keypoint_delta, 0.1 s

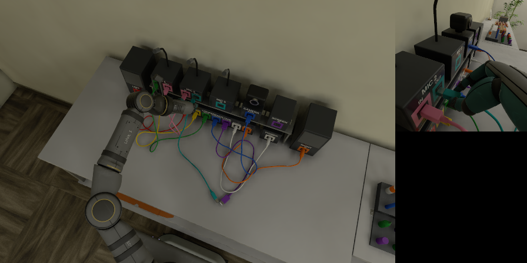R -33 852 503, 23 79 57, 93 1 -38, 3, tips 13 28 104, 15 49 106, 5 38 53. Base. Camera 1000, -1 91 42, 100 1 0

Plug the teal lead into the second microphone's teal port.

R500500501505500499496500503t503521491i502478489m500500500 B500500500
